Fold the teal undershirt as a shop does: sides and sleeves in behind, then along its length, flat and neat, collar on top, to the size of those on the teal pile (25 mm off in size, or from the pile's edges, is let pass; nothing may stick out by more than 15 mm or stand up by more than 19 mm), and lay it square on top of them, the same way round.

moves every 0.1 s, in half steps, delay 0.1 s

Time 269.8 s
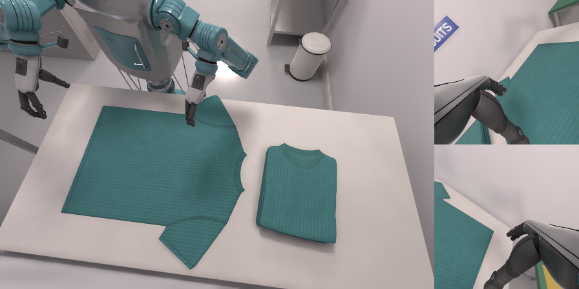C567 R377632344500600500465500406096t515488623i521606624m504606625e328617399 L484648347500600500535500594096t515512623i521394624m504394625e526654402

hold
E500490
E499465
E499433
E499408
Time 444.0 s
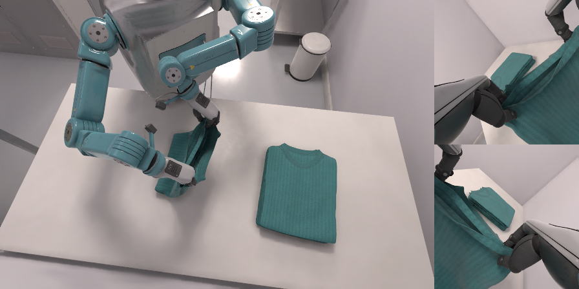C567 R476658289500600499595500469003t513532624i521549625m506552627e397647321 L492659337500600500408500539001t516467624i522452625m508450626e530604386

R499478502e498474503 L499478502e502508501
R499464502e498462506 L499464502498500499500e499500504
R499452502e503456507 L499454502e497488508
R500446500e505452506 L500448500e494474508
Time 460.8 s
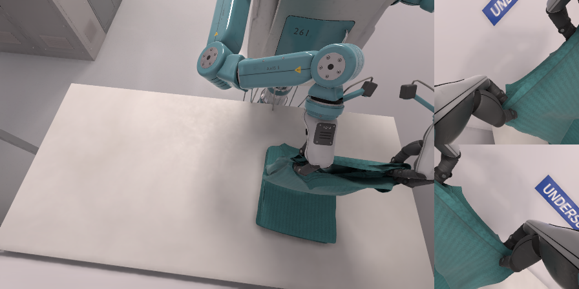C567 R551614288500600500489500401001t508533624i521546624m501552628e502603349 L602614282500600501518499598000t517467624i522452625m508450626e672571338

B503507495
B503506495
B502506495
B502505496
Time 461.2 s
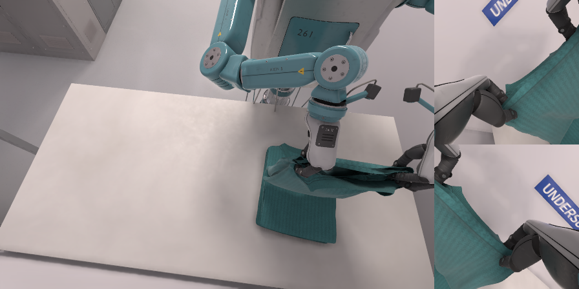C567 R552614287500600500487500401001t508533624i521546624m501552628e504603349 L602615280500600501520499598000t517467624i522452625m508450626e673571335

B501504496
B501503497
B501503498
hold
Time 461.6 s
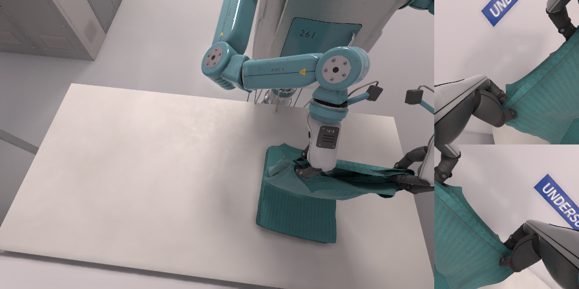C567 R552614286500600500486500401001t508533624i521546624m501552628e505603349 L602614279500600501521499598000t517467624i522452625m508450626e674571333

hold
hold
hold
hold
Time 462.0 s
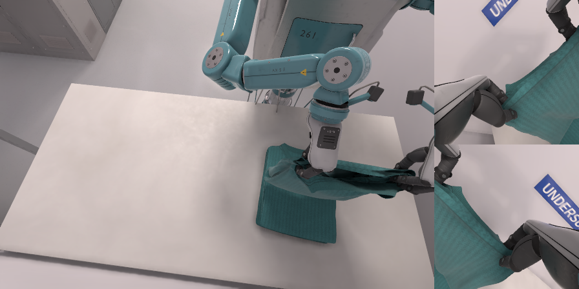C567 R552614286500600500486500401001t508533624i521546624m501552628e505603349 L602614279500600501521499598000t517467624i522452625m508450626e674571333

hold
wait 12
R499500492498500500500 L499500492498500500500
R498502484494500501500e492490499 L498502484494500501500
R499504478492502501500i497482490e488484500 L497504476492502501500
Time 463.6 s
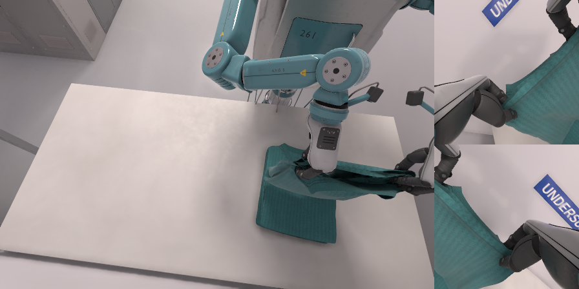C567 R552614284500600498486498401001t508533624i521546624m501553628e504602348 L602615277500600499521501598000t517467624i522452625m508450626e674572333

R497504474490502501500e492490499 L498504472490502503500
R496504470488502502500e496498501 L498502468486502504500
R496506466486502502500 L497504462486502504500
R497506462484502502500 L497504458484502504500
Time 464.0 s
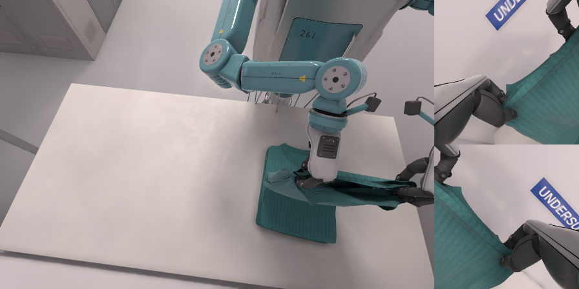C567 R551615278499599490484490402001t507533624i521546624m501553628e504601348 L601615270497600491522510597000t517466624i522452625m508450626e673574332

R497506458484500504500 L496506456482500504500
R496506456482500504500 L496506452482500504500
R494506454482502502500 L496506450482502504500
R494508454482502502500 L496506450482502504500
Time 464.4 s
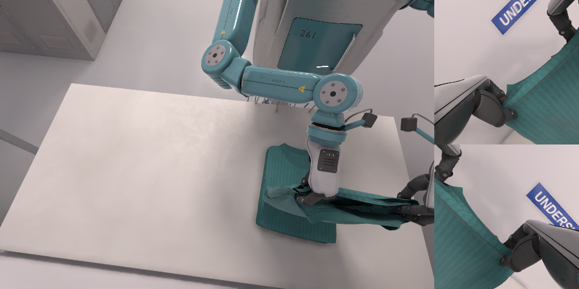C567 R550616268496598478484478404001t507533624i521546624m501553628e505602348 L600617259494598479523522595000t517466624i522452625m508450626e671577331

R496508454480502503500 L496506452482502504500
R498508456480502503500 L498506452482502504500e489512495
R497506458482502502500 L498504454482502502500e487508496
R495506460484502502500 L497506458482502502500
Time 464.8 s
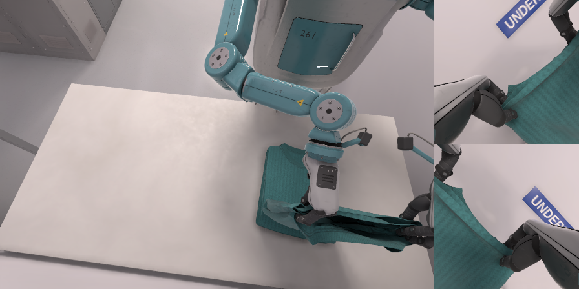C567 R549618258493594466483465408001t507533624i521546624m501553628e507603348 L599618248491594467523534591000t517466624i522452625m508450626e669580330

R495508462484502502500 L495506460484502504500
R498508468486502502500 L497506464486502504500
R498504472488500502500 L498502470488502504500
R497502476490500501500 L499502476490500503500
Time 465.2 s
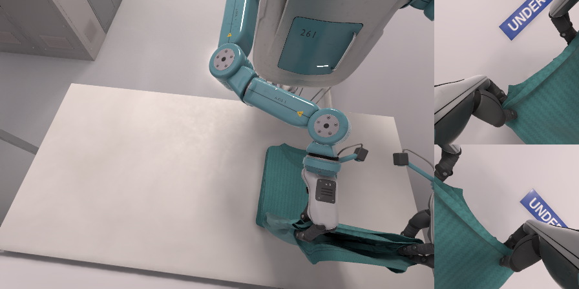C567 R548619250492590457483456412001t507534624i521546624m501553628e510603348 L598619240488590458523544587000t517466624i522452625m508450626e666583329

R498502482492500501500 L497502480492500501500
R499502490
hold
hold
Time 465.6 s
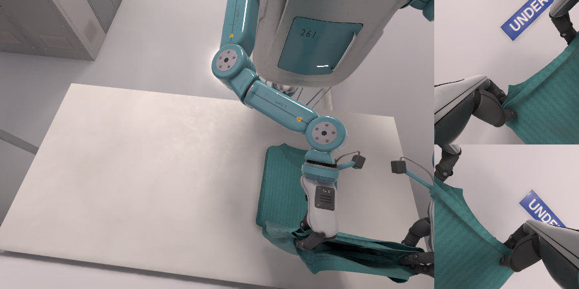C567 R548620247491588454483453413001t507534624i521546624m501553628e511603348 L598619238488589455523546585000t517466624i522452625m508450626e664585329

hold
hold
hold
hold
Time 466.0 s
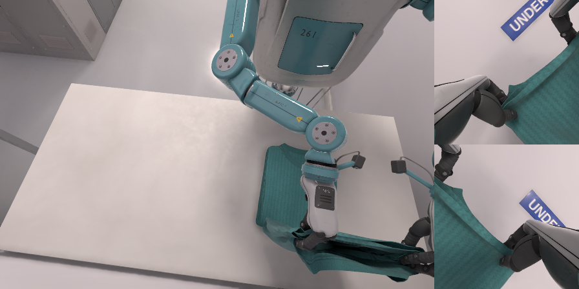C567 R548620247491588454483453413001t507534624i521546624m501553628e511603348 L598619238488589455523547585000t517466624i522452625m508450626e664585329

hold
hold
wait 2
R499502494 L499502492
R498506486 L498506482
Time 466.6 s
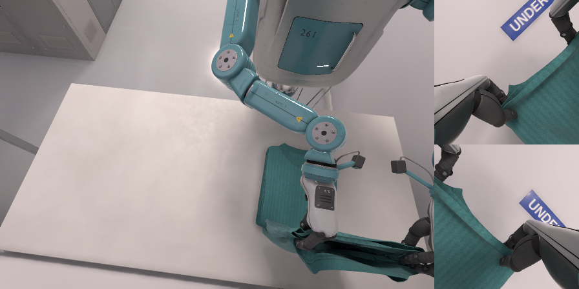C567 R548620248491588454483453413001t507534624i521546624m501553628e511603348 L598619238488589455523547585000t517466624i522452625m508450626e664585329

R497510480500502500500 L497510478
R497512478 L497512478498502500500
R497514480 L497514480
R498518484 L498516482
